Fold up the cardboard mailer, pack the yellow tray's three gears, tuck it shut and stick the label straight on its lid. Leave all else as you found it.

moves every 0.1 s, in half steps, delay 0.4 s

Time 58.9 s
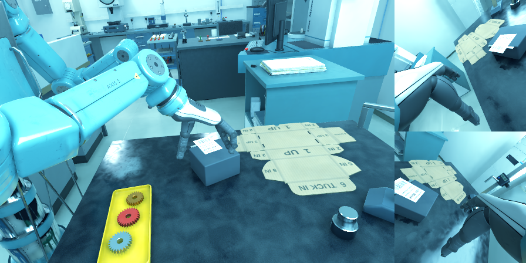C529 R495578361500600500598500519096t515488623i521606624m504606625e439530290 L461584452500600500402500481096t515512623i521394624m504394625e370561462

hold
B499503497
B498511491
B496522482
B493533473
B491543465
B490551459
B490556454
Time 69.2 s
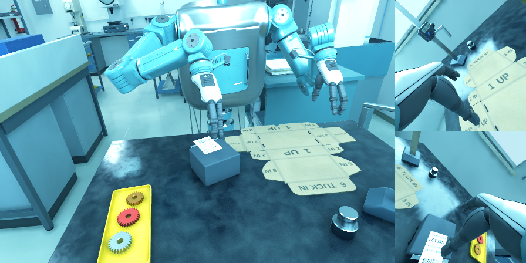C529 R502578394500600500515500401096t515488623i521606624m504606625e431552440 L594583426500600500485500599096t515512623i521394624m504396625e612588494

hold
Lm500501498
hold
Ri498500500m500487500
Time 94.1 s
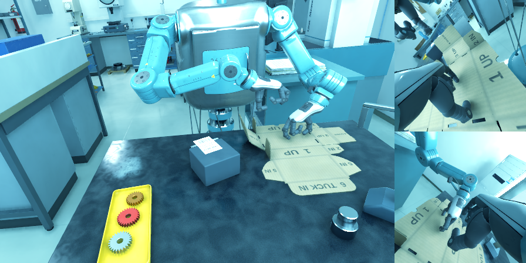C529 R557588436527596501596473504025t517519606i516575608m506543575e450563440 L580620439499600499594502535036t515488612i515417614m506457575e620589511

Lt500503502i498488503
R507510499502506505500t499494503i499505503 L501516498t500496495i500503495
R517524502503514517500t499492506i499508507 L503498499t501495494i501505494
R523534502503522526500i499506506 L518484486504504497500i501506494
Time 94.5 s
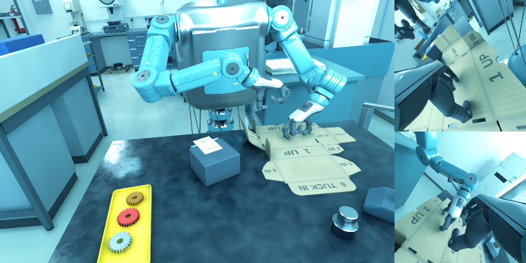C529 R557588436526597501597474504025t516518607i516575608m506543575e451561439 L580620439499600499594501535036t515488613i515416614m506457575e620589511

R523536507502526528500 L541472466499514502500t501497497i501506497
R522538506501524525500i500501501 L558474453497520505500t500497499
R519542502500522522500 L567480448499522506500t500492498i501509497m500500497
R514554502500516518500 L571482445499524506500t500499500i500501500m500500499
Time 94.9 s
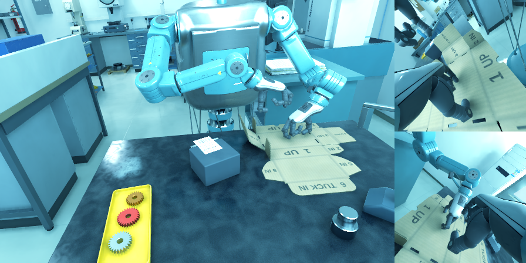C529 R559591436518598501598482497034t516513611i515581613m506543575e454561439 L580620438501600501594499535031t516484608i515420610m506457575e620589511

R507568503 L571484445498524508500m500500501
R502578501 L562492450499522506500m500500502
R500580500 L551510458498518504500i500499500m500500501
R500570500 L535526473498512504500
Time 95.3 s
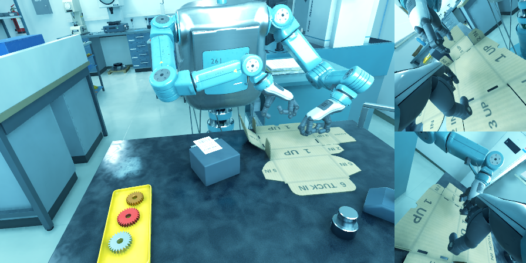C529 R562600437500600500598500480037t515511613i515583615m506543575e466561439 L593615428497600500598503521022t516479606i517427607m506457573e623583500

R501550503 L517540488
R501534503 L504538497
R500526500
R496528500
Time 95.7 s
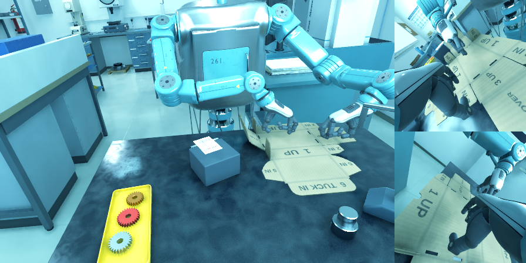C529 R563616437498600501598502479037t515511613i515583615m506543575e468568443 L605615418491600500599509506025t516481607i516425608m506457575e624574486

hold
R496526500t500501501 L501504498
Ri500502502
Rt500501502
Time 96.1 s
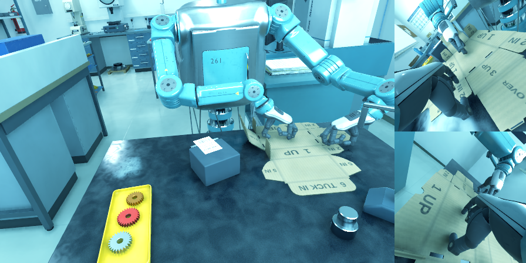C529 R563620437500600500598500479037t515510612i515582613m506543575e468571445 L606620418491600500599509505025t516481607i516425607m506457575e622573483

Ri500503502
Ri500503503
Ri500504503 L502502496
Rt499502502
L502502496
Ri500505503
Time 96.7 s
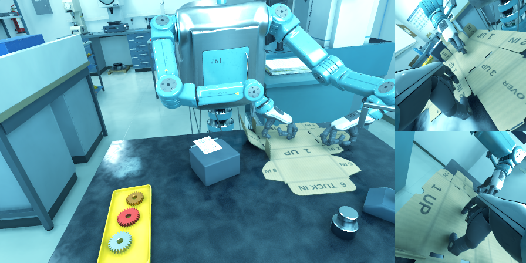C529 R563620437499600500598501479037t515510613i515581613m506543575e468571445 L606620418491600500599509505025t516481607i516425607m506457575e622574484

Ri500506502
L501504498
Ri500507502 L499512497
Rt499503502 L498518499
Ri500507502 L496514498
Ri500508502 L493508497
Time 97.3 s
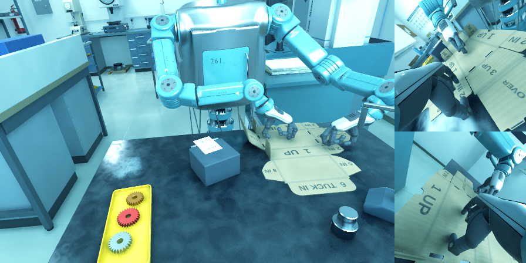C529 R564620437500600500598500479037t515510613i515581614m506543575e468571445 L606620417491600499599509505025t516481607i516425607m506457575e622573483

L490504497
Ri500508502 L492504498
L494500499
Ri500509502 L495494497
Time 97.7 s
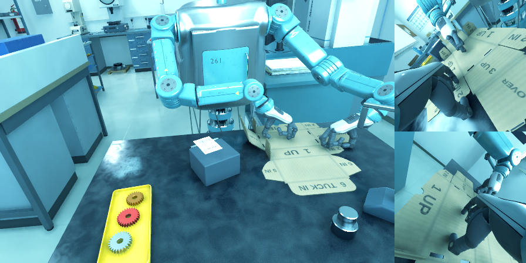C529 R563620437500600500598500479037t515511613i515581614m506543575e468571445 L605622417491600500599509505025t516481606i516425607m506457575e621574483

L496488498
Rt499503501 L495482497500500504500
L492476498499500511500t500498498
Ri500510502 L490472497500500518500
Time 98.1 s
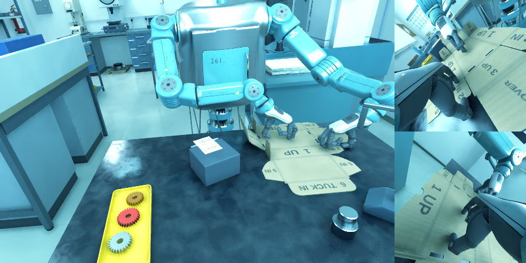C529 R563620437499600500598501479036t515511613i515582614m506543575e468571445 L604622417492600499600508505027t516483607i516425607m506457575e621574483

L484470497500502522500t501497498
L479468497499502524500t501497498
Rt499503500 L470470497499500526500
Ri500510502 L471478499500500522500t501497499
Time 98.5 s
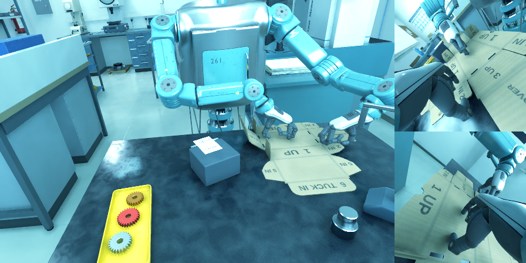C529 R563620437499600500598501479036t515511613i515582614m506543575e468571445 L604618417488599499599512505027t516483608i516425607m506457575e622574484

L496496500502500505500
L525514499502500487500
Ri500510503 L538532500501500480500t501501500
L533544500501500479500t499502501
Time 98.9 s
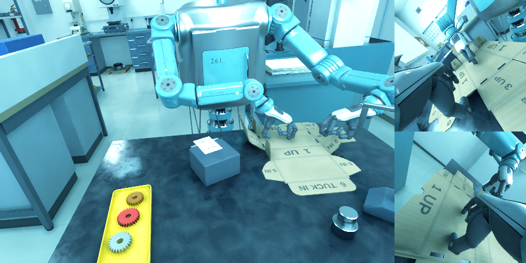C529 R563620437500600500598500479036t515511613i515582614m506543575e468571445 L600611417472596498596528505025t517481606i516425607m506457575e621574483

L521550499502500483500
L510546498501500489500
L501534498501500494500
L495522497
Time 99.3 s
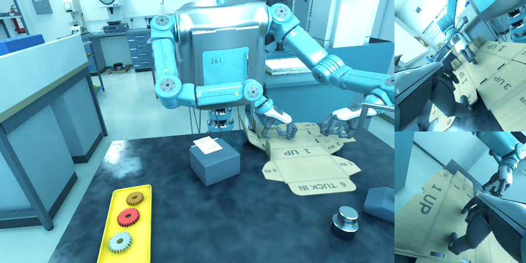C529 R563620437500600500598500479036t515511613i515583614m506543575e467571445 L602612417477597499597523505023t517479605i516425607m506457575e622573483

Ri499511502 L488510497
L484504497
L478504496499500497500
L475498497501500494500
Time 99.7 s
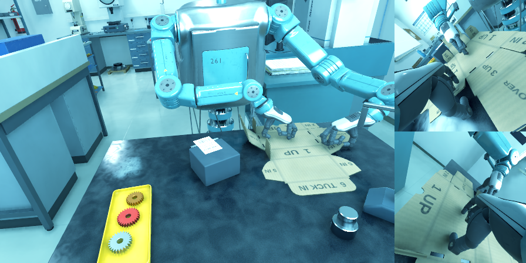C529 R563620437501600500598499479036t515511613i515582614m506543575e467571445 L605621418486599500599514505025t516481606i516425607m506457575e621574483

L475482492501500494500
L477466489500500496500
L471464491
L462472495
